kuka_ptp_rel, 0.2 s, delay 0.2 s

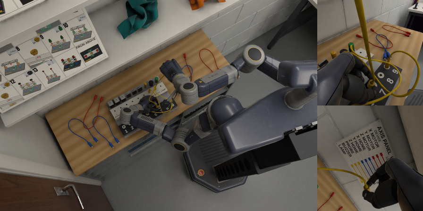R joints -56 98 -90 45 36 -98 59, 367 331 396, 44 -25 -86, 84 46 29, 2, tips 16 35 124, 16 58 125, 6 45 63, -10 43 56, -22 42 51. L joints 85 30 -40 63 69 -106 -55, 329 398 65, -23 -59 -77, -92 40 -3, 8, tips 15 -30 124, 15 -64 125, 7 -43 74, -10 -40 66, -22 -39 59. Torso joints 640. Base. Camera -116 538 1444, 31 -10 -95, -30 -96 1

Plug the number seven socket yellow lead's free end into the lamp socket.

R: GRIP(0.4)
L: PTP_REL {A1 0.89, A2 -0.42, A3 1.40, A4 -0.87, A5 2.30, A6 -0.68, A7 -3.74}
L: GRIP(8.8)
